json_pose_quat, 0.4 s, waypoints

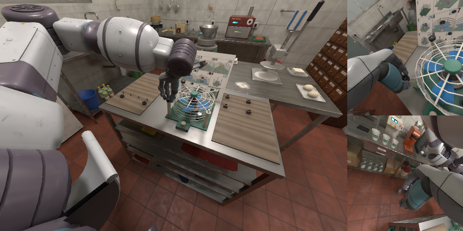R 620 -439 285, 0 0 -100, -100 9 0, 36, tips 21 30 153, 30 86 155, 6 86 155. L 546 420 146, -2 0 -100, -19 -98 1, 19, tips 21 -38 153, 30 -79 154, 5 -76 154. Base. Head 45 45. Camera 215 58 497, 50 50 -70, 71 -71 0
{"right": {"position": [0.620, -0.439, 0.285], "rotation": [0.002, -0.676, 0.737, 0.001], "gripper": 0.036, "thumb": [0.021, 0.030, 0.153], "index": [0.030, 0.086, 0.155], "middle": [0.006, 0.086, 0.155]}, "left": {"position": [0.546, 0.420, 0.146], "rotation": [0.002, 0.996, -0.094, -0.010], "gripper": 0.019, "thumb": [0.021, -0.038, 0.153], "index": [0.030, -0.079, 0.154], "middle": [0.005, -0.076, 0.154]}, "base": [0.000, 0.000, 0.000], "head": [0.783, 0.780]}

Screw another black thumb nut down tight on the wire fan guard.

{"right": {"position": [0.620, -0.439, 0.284]}, "left": {"position": [0.545, 0.421, 0.145], "rotation": [0.001, 0.895, -0.446, -0.002], "gripper": 0.004, "thumb": [0.023, -0.055, 0.148], "index": [0.029, -0.068, 0.151], "middle": [0.006, -0.071, 0.152]}, "head": [0.781, 0.780]}
